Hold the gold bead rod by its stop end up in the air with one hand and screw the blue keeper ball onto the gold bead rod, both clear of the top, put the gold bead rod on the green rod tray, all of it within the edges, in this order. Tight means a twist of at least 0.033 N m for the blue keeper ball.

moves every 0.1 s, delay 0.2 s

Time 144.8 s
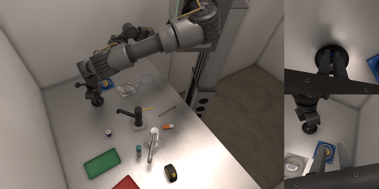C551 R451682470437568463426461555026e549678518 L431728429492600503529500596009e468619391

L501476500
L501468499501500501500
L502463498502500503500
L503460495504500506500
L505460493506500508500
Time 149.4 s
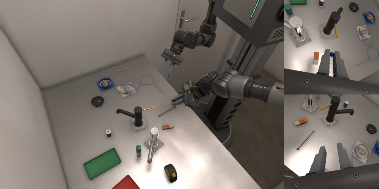C551 R531682440453568443412461526026e607678520 L539677388436576513500483598009e614599328

hold
R498500502500502500500
R494501504500504500500
R486503507500507499500
R480505510499510498500
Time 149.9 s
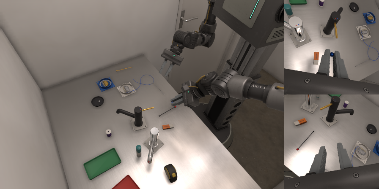C551 R531682440453568444412461526026e605678521 L538677388436576514500483598009e614599328

R473506514499515498500
R469508517500518498500e449494518
R465508521500520498500e448491514
R464509521500520497500e459490505
R464509521499520497500e465490499
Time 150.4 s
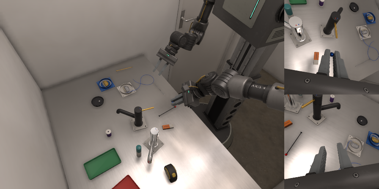C551 R519685447444569455419464546026e585676529 L538677388436576513500483598009e614599328

R465510521500520497500e473491494
R465511523499519496500e484494492
R464511524499517495500e495497490
R463514528498515493500e505501488
R462515530497513492500e510502484
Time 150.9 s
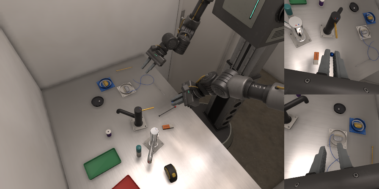C551 R502689457436572474437469571026e575673527 L538677388436576513500483598009e614599328

R462517533496512491500
R463518534496511490500
R463518535496510489500
R462518535495510489500
R463518534495510490500
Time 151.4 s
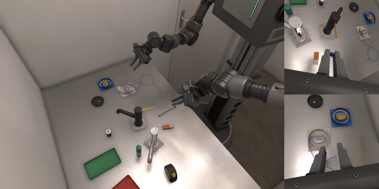C551 R483697473443580483450482585026e578673516 L538677388436576513500483598009e614599328

R465517533495509490500
R469514529496508491500
R475511524497507493500
R483507516498505496500
R489505511499503497500
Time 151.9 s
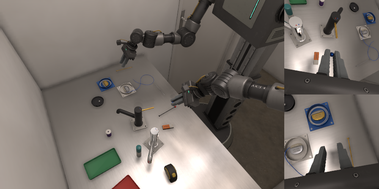C551 R468705487454587483460497592026e568667508 L538677388436576513500483598009e614599328

R495502505
R498500502
hold
hold
hold
R496508503501500497500e491496506
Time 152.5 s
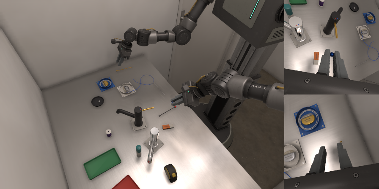C551 R463707492457589484465500594026e562664508 L538677388436576513500483598009e614599328

R491518506503500493494e479489507
R484529510505501489500e464479507
R481536510505501487500
R485537510504500489500
R492533506503500493500
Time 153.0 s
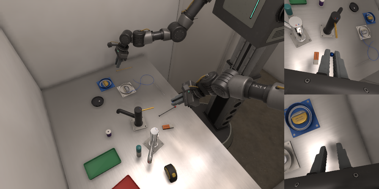C551 R457717495469594489466500594020e550656510 L538677388436576513500483598009e614599328

R498524502501500496500
R500514500
R501507500
R501505500
Re498497497
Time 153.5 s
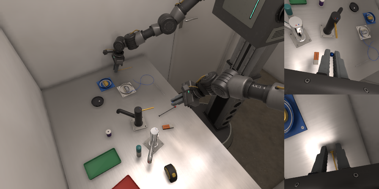C551 R456728497476597491466500594020e540647512 L538677388436576513500483598009e614599328

hold
hold
hold
hold
hold
R500500500500500500480
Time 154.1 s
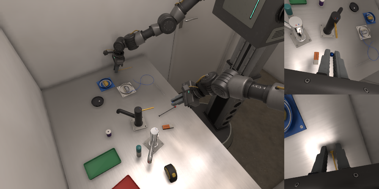C551 R455729497476597491466500594020e539646511 L538677388436576514500483598009e614599328

hold
hold
hold
R500500500
hold
hold
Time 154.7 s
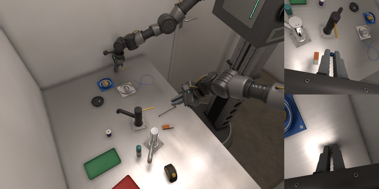C551 R455729497476597491466500594008e539646511 L538677388436576513500483598009e614599328

R500497499 L501498501501501499500
R502493498 L502496502503502499500
R506487495 L503493503505503498500
R510482492 L504491505508504496500
R516476487501498501500 L505489507512507494500
R520473482501494501500 L507488508515508492500
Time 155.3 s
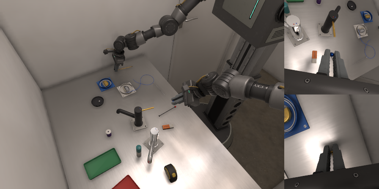C551 R457724495476597491466500594008e544650509 L539675389439577521503476597009e616597327

R523474478501486503500 L508487509516509491500
R524476475501478504500 L508487510517510491500
R522482476501470507500 L508490511517511490500
R518485476502463509500 L508492511517511490500
R515489476502458512500 L507495510516510490500
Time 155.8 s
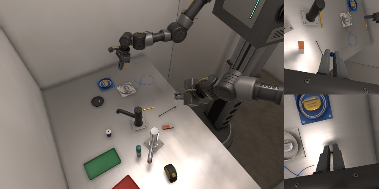C551 R467713486473596487447496585008e555658507 L542670393454576546511454588009e619593325

R514489476503455513500 L508499510516510489500
R514490476503455515500e522510495 L509503510517511489500
R514489476504456517500 L509506509516511489500
R514490477504457519500 L509510509516511489500
R514489476504457520500e514504496 L508512509515511488500
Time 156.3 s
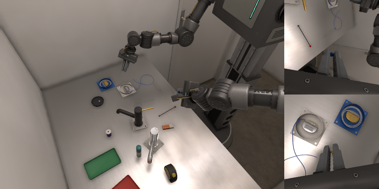C551 R474707474468590471407477529008e566665505 L546669398477566572514429569009e617595326

R514489476504458521500e508504503 L509516509515511488500
R514489477505459522500e504504508 L508517508515511489500
R514490477505461524500e504504507 L509520508514511489500
R514489476505461526500e503504509 L509521507514511489500
R514489476506462527500 L508519506511509490500
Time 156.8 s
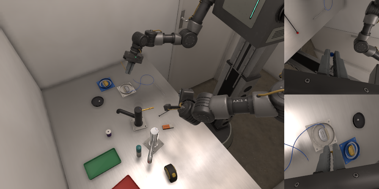C551 R481702462464582455425446462008e573668505 L550676401503547588510412546009e606603333

R514489477506463528500 L506516505509508492500
R514488477506465529500 L503510503506506495500
R515488477507465531500 L503507503504504497500
R515488477507467532500 L502503501502501498500
R515488476507468534500
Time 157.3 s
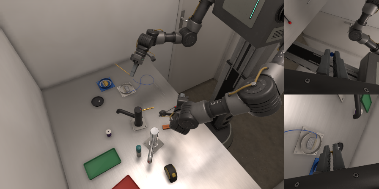C551 R488696450461568438500433426008e574671515 L553684404522530593502405530009e592612346

R515488476507470535500 L501500499500500500500
R514488477507471536500 L500500500
R514488478507472537500
R514488478508473538500
R515488478508476539500
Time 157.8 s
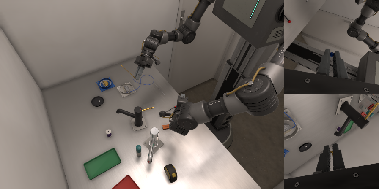C551 R494690439459555427564460434008e574672524 L554684404522529593502405530009e592613346

R515487477508477540500
R516488478507479541500
R515487478507480542500
R515488478507481543500
R515487478508483544500
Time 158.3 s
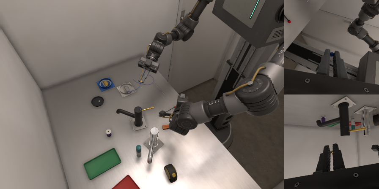C551 R502684427459537416590529468008e572672532 L554684404522530593502405530009e592612346

R515487479508485544500
R515487478507487544500
R515487478507488544500
R514489480507490542500
R513489483506492538500
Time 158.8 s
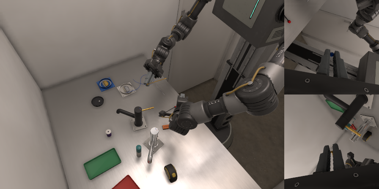C551 R509678416461519410551586496008e569671533 L554684404522530593502405530009e592612346

R511491486504494531500
R508494490503496522500
R505496493502498514500
R502498497501499507500
R501499499
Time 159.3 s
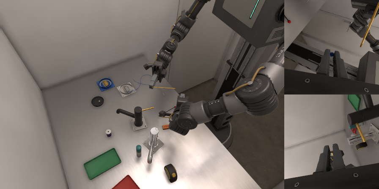C551 R514674410463508407505600506008e566670532 L554684404522530593502405530009e592612346

hold
hold
L500498501497500500500
L499495501494500501500
L498491501489500502500
L498488502485501502500
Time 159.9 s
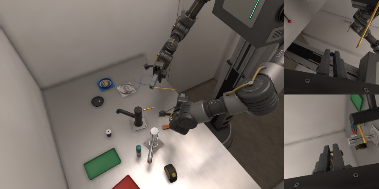C551 R514674409463507407503600506008e566670532 L553683404522533592502406533009e592611345

L497485503482501502500
L497485502482501502500
L497485502482501502500
L496486501484501502500
L494489501487500502500
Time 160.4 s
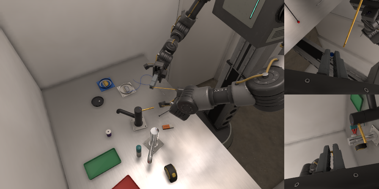C551 R514674410463507407503600506008e566670531 L552677405521557579506418558009e593597341

L493493501492500501500
L493497502
L494499501499501500500
L496500501
hold
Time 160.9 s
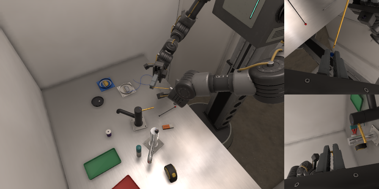C551 R514674410463507407503600506008e566670531 L549674406521567571507426567009e590591342

hold
hold
L499500500
L498500499
L496500499
L496500500500500501500
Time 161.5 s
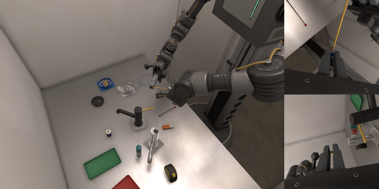C551 R514674409463507407503600506008e566670531 L548674406521567571508427567009e590591343

L496500501
L497500501
L497500500
L498500500
L498500500
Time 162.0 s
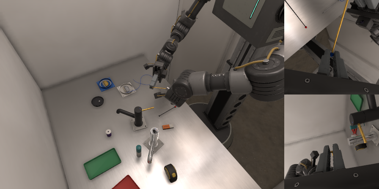C551 R514674409463507407503600506008e566670531 L546674406520568571509427567009e589591344

L498500500498500500500
L499500500493500501500
L499499500486500502500
L499499500482500503500
L499499500481500503500e490475508
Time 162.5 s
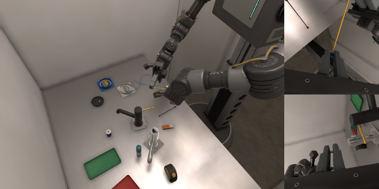C551 R514674409463507407503600506008e566670531 L546674406520571567509430571009e588590345

L499500500481500503500
L499500500480500503500
L499500500481500503500
L499500499481500503500
L499500499481500503500
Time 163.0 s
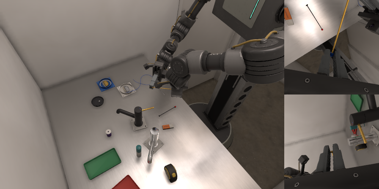C551 R514674410463507407503600506008e566670531 L546674406516591539512459591009e582578351

L499500499480501503500
L499499500480501503500
L499499500480500503500
L499499500481500503500
L499499499482500503500
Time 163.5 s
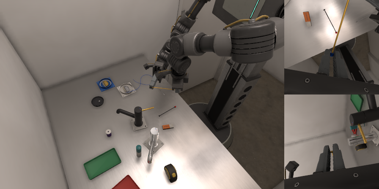C551 R514674410463507407503600506008e566670531 L546674405512599511515487598009e576573360

L499499499488500503500
L499500500
hold
L499500500500500500500
L499500500
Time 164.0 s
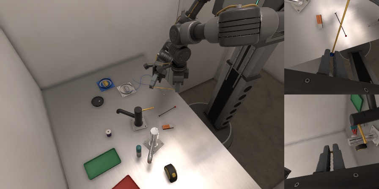C551 R514674410463507407503600506008e566670531 L546674405509599491515508599009e570569371

hold
hold
L500500501
L501500500
L502500499
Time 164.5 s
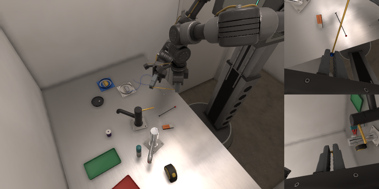C551 R514674410463507407503600506008e566670531 L546674405509599491515508599009e569569371

L502500499
L502500500
L502500500
hold
hold
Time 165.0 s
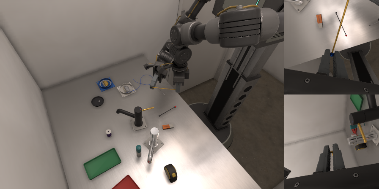C551 R514674409463507407503600506008e566670531 L547674405508599491515508599009e570569371

L500500500
L499500500500500500512
hold
hold
hold
L500500500500500501500
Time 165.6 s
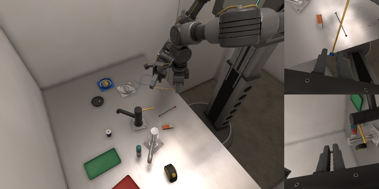C551 R514674410463507407503600506008e566670532 L546674405508599491515508599021e570569371

L500500500501501507500
L499500500502501514500
L500500500503501519500
L500500500504501520500
L500500500504502520500
L499500501505501520500
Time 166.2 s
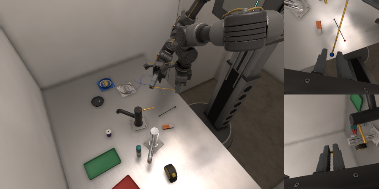C551 R514674410463507407503600506008e566670532 L546674405493600493515508599021e573569365

L499500501506501520500
L499500501508501520500
L500500501509501520500e529524465
L500501501510500519500
L500501501512499519500
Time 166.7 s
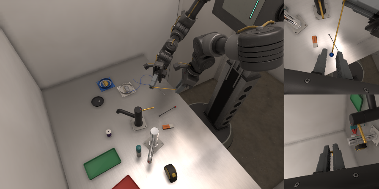C551 R514674410463507407503600506008e566670532 L545674405458591504515502599021e584578348

L500500502514499519500
L500499501516498519500
L500499500517497518500
L499499499520496518500
L498498499522495519500
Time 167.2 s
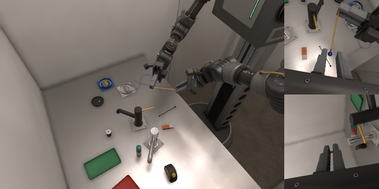C551 R514674410463507407503600506008e566670532 L545675406435573519514487598021e605597332

L497498499526493518500e547547501
L498498500528491517500
L498498500532489516500
L499499500534487514500
L499498500538485512500e513543521
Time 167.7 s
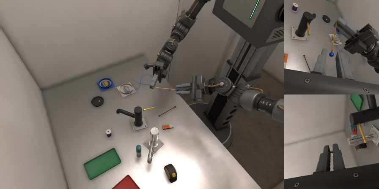C551 R514674410463507407503600506008e566670532 L545674406414539534511450586021e633625330

L499498501540484510500
L499498502544482507500
L499499501548481503500
L500499501554486497500e506530525
L500499501557493494500
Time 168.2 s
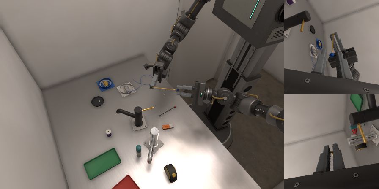C551 R514674409463507407503600506008e566670532 L544673405403506522503408539021e639645342

L499499500560497492500
L500501501560499492500e504503502
L500500500561499492500
L500499501559499492500
L500500501560499491500
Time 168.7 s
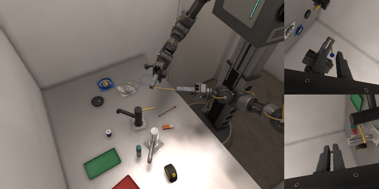C551 R514674409463507407503600506008e566670532 L545673405401502515492412454021e641649345

L500500501560499491500e504501501
L500500500560499491500
L500500500561499491500
L500500500561499492500e506503501
L500499500561499492500
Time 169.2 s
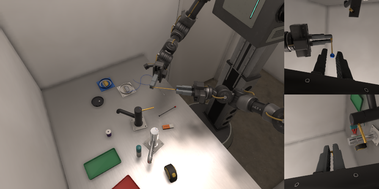C551 R514674410463507407503600506008e566670531 L544673405401502515485504401021e644651346

L500500500560499492500
L501500500560499491500e505502501
L500500500560499492500
L500500500561499492500
L500500500561499491500e505502502
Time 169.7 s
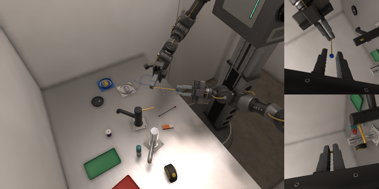C551 R514674410463507407503600506008e566670532 L545673405401502515494587451021e646652347

L500499500560499491500
L500499500559499492500
L501500501557499492500e505503503
L500500500538500495500
L500500500517500498500
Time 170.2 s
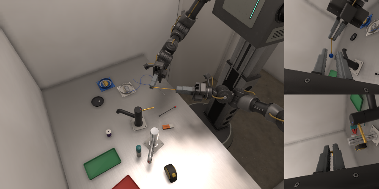C551 R514674410463507407503600506008e566670532 L544673405401502515509587548021e649654348

hold
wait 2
L500500500499500500479
hold
L500500499500500500500
hold
